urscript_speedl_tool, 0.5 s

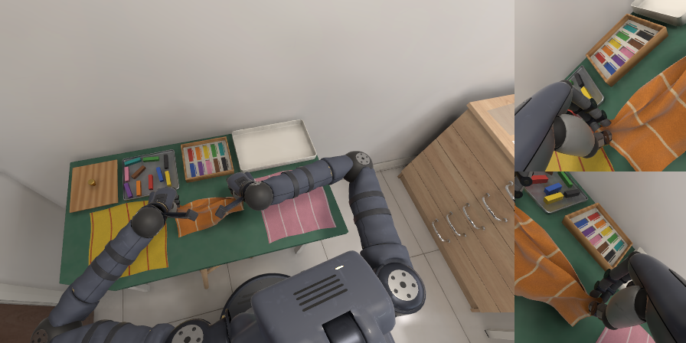R -38 824 351, 1 100 0, -50 0 87, 2, tips 15 38 124, 21 54 126, 4 57 125, -13 50 121, -28 52 109. L -238 832 310, 0 100 3, 9 3 -100, 1, tips 15 -37 124, 21 -53 126, 4 -53 125, -13 -47 122, -28 -50 109. Base. Camera 924, 3 88 47, 100 -3 0

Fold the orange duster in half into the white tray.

speedl(in_tool([-0.031, 0.024, -0.098, 0.00, 0.00, 0.03]), a=5) # right
rq_move(253) # right
set_thumb([0.000, 0.000, 0.000]) # right
set_index([0.000, 0.000, 0.000]) # right
set_middle([0.000, 0.000, 0.000]) # right
set_ring([0.000, 0.000, 0.000]) # right
set_little([0.000, 0.000, 0.000]) # right
speedl(in_tool([0.020, -0.023, -0.102, -0.06, 0.00, 0.03]), a=5) # left
rq_move(254) # left
set_thumb([0.000, 0.000, 0.000]) # left
set_index([0.000, 0.000, 0.000]) # left
set_middle([0.000, 0.000, 0.000]) # left
set_ring([0.000, 0.000, 0.000]) # left
set_little([0.000, 0.000, 0.000]) # left
set_base([0.000, 0.000, 0.000])
